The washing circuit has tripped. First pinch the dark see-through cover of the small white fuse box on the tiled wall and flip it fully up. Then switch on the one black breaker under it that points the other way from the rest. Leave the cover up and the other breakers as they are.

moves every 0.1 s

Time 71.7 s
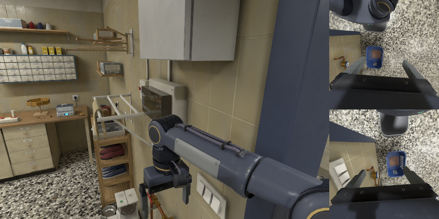C516 R504603353500600500409500459110e555549294 L422576289500600500409500459110e447545220

R500499499500500500460 L500499499
R500498502503500498460
R500497507508500495460
R499496512512501493500 L501500498
R498496516515501491460
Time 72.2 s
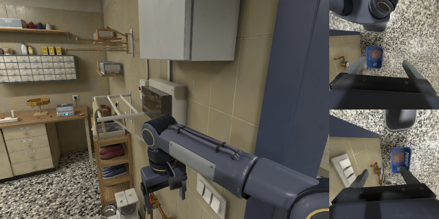C516 R503602357508599512409512461086e554549295 L422576289500600500409500459110e447545220

R497495518516501490469
R497494519517501489500
R497493519517501489500
R497494518517500489500
R497493518517501490500
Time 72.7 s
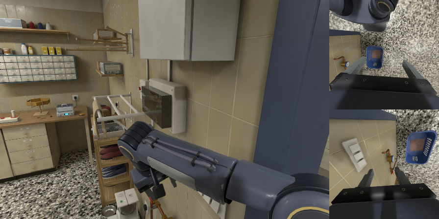C516 R502599367526588540413539470062e549549296 L422576289500600500409500459110e447545220

R497493518517501489500
R496493518516501489500
R496493517516500489500
R496492517517500490500
R496491517517501490500
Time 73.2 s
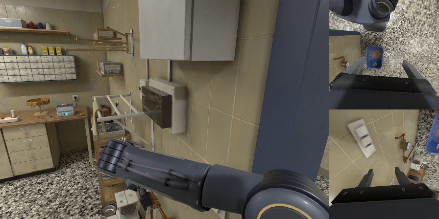C516 R499595377541566562422562486062e541549298 L422576289500600500409500459110e447545220

R496491517517501490500
R496492517517501489500
R497492517517501489500
R497491516517501489500
R497490516517500489500
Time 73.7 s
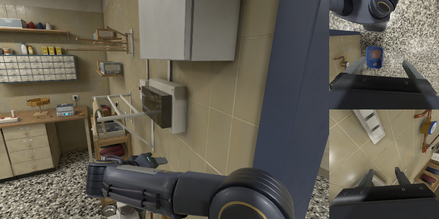C516 R497591386553536577436576508062e532550301 L422576289500600500409500459110e447545220

R497490515517500489500
R497490515517501490500
R498490514516501490500
R498490515516501489500
R499490514516501489500
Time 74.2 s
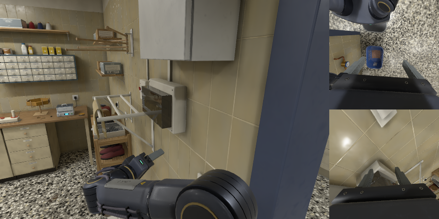C516 R495586395558502582451581533062e521553304 L422576289500600500409500459110e447545220

R499489513517501490500
R500489513517500490500
R500489512516500489500
R501489512517501489500
R502490511516501490500
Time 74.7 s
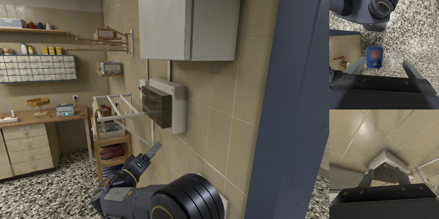C516 R495581402556467576466575557062e511559309 L422576289500600500409500459110e447545220

R502491510513501491500
R502493505509500494500
R501497501
hold
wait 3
R501499499
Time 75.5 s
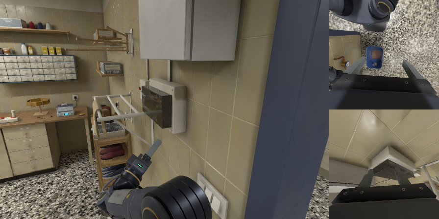C517 R495579404553455572472571565062e508563312 L422576289500600500409500459110e447545220

R502498499
hold
hold
R501499501
R503494512
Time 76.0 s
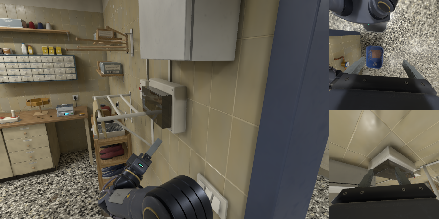C516 R495578404553456572472571565062e508562312 L422576289500600500409500459110e447545220

R505488525
R509484533
R511483535
R513483530
R512485523500499500495
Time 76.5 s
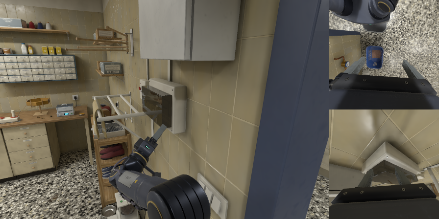C517 R500571421554456572472571565062e509566318 L422576289500600500409500459110e447545220

R510489515
R508493510
hold
R501498500501500500495
hold
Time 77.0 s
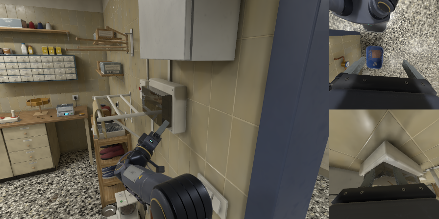C517 R502568424553455572471570565052e510567320 L422576289500600500409500459110e447545220

R500499499500500500495
hold
R501499499500500500495
hold
R501499498500500500495
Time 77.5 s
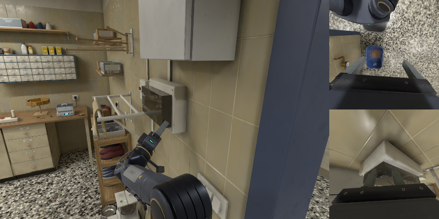C517 R502569424553455572471571565043e510567320 L422576289500600500409500459110e447545220

hold
R501498499500500500495
hold
R501498500501500500495
R500497499
R496496498499498503500
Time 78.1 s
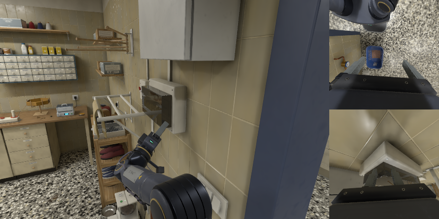C517 R502569424553456572471571565039e510567320 L422576289500600500409500459110e447545220

R491495495497497507500
R484492493496494511505
R480488491496492514500
R478485491497490515505
R479483491498490515500
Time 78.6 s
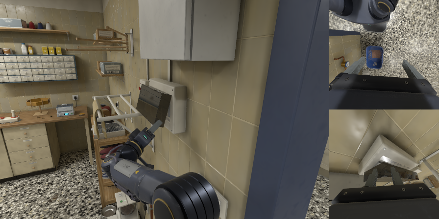C516 R494566421552471580451567555038e512563315 L422576289500600500409500459110e447545220

R480480492500490515500
R482478493501490515505
R484477494502490515500
R486475495503490516505
R488474496504491516500
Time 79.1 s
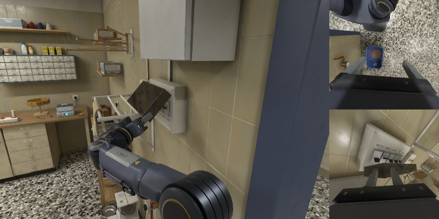C516 R484556417543484589426550545037e516558311 L422576289500600500409500459110e447545220

R490473497505492516500
R493472499506493516505
R495472500507493516500
R498472501507494516500
R500472501508496516505
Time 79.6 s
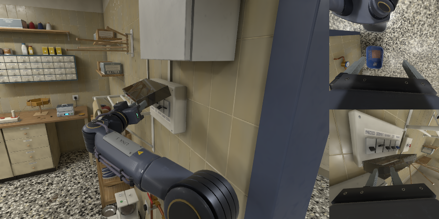C516 R479542415535486593410522538035e517557309 L422576289500600500409500459110e447545220

R502471502508497516500
R504472501509498516505
R506473502510500516500
R508473504510502515500
R509477504508502514505
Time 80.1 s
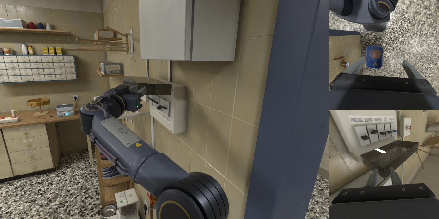C516 R480527415538482591408489537034e513559311 L422576289500600500409500459110e447545220

R509482505507502511500
R509487505504502509500
R507491505501501507535
R505496504
R504498504500500501500
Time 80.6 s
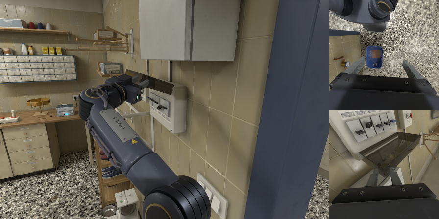C516 R482521416543483589411474538033e508564314 L422576289500600500409500459110e447545220

hold
R502500501
hold
hold
hold
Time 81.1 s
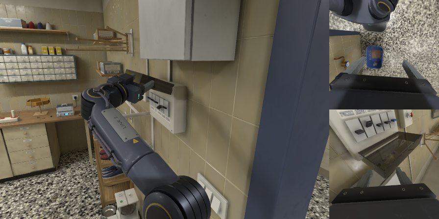C516 R483521416543483589411474538069e508564314 L422576289500600500409500459110e447545220

hold
R498504492500501499500
R495511486499503498500
R492524485498505495500
R493537490497506494460e502497497
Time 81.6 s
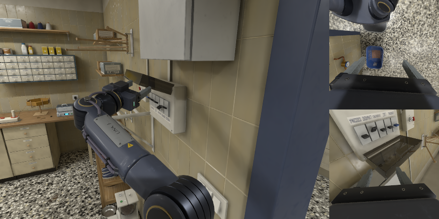C516 R480528412546482587412479543069e509562312 L422576289500600500409500459110e447545220

R497545499497506493460e501501503
R503545508497506494460
R506544516497506494460
R508540521498505495460
R512536526498505495466
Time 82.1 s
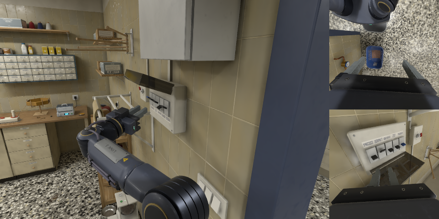C517 R482551419553481583415491552016e508565315 L422576289500600500409500459110e447545220

R515533530498505495500
R519526533498505495500
R521520535497505495500
R520511531498503496500
R517504525499502498500
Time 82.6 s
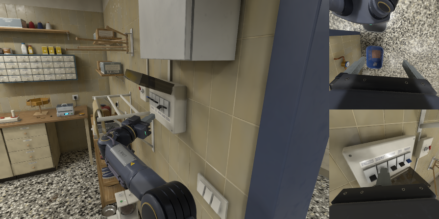C517 R491562436557479579419499559000e505576326 L422576289500600500409500459110e447545219

R514498517
R510497512
R507496507
R504497504
R503494502
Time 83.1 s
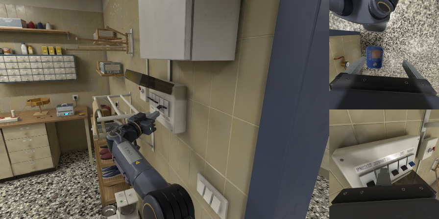C517 R495561442558479579419500559000e505582331 L422576288500600500409500459110e447545220

R502490500
R502488499
R501488498
R502489498
R501492499
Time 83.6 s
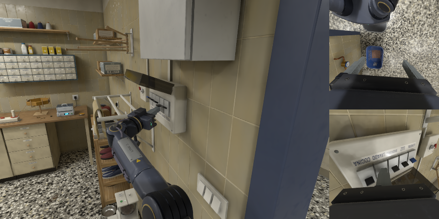C517 R495556442558479579419500559000e504583332 L422576289500600500409500459110e447545220

R501496499
hold
hold
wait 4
R500499498
hold
